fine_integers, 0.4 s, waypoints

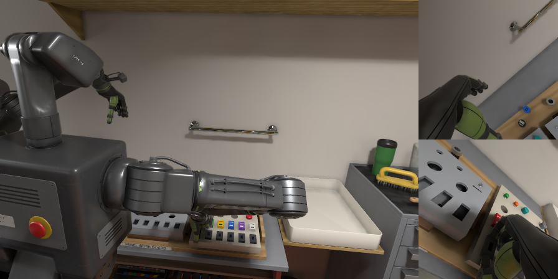R 383 -234 40, 0 -1 -100, 99 11 0, 22, tips 17 23 106, 17 75 107, 6 44 64, -10 41 57, -21 41 52. L 529 148 427, 0 0 -100, -100 0 0, 96, tips 15 12 123, 21 -106 124, 4 -106 125, -13 -107 122, -28 -104 102. Base. Camera -393 -434 681, 93 20 -31, 22 -98 3
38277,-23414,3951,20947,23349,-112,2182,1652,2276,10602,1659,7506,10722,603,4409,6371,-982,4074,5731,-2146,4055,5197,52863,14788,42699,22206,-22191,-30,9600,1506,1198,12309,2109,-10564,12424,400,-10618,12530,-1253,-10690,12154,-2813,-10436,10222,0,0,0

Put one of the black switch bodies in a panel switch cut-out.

38167,-22927,7451,20859,23389,-51,756,1736,2631,10484,1736,6890,10587,602,4405,6357,-1003,4074,5713,-2147,4153,5107,52831,14779,42685,22209,-22193,-11,9600,1506,1198,12309,2109,-10564,12424,400,-10618,12530,-1253,-10690,12154,-2813,-10437,10222,50,75,-8
